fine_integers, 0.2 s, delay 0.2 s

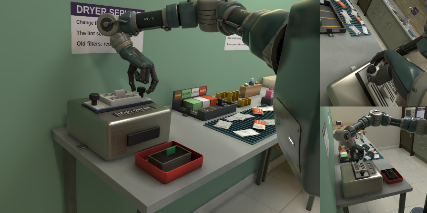R 434 -468 156, -2 -1 -100, -100 6 2, 37, tips 15 20 124, 24 73 125, 6 73 125, -10 40 66, -22 39 59. Base. Camera 215 378 372, 17 -94 -30, -98 -20 8
43449,-46767,15604,21366,-22746,-36,3746,1490,2028,12435,2399,7261,12536,648,7287,12502,-977,4016,6573,-2160,3945,5929,0,0,0

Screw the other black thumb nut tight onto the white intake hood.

43301,-47008,15646,29457,-10420,28,3747,1476,2042,12435,2419,7229,12534,647,7305,12508,-978,4015,6582,-2156,3883,5944,-1,-4,0
